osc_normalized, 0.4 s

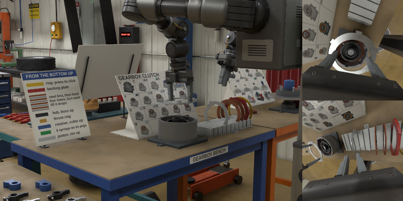R 438 -176 1044, 0 41 -91, 0 -91 -41, 22. L 440 111 999, -2 -8 -100, -100 -7 3, 87. Camera -720 1420 1268, 71 -69 -16, -70 -71 0

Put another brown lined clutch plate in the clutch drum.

[0.002, -0.259, -0.190, -0.456, -0.002, -0.007, 0.59, 0.002, 0.085, -0.214, 0.080, -0.022, -0.095, -1.00]
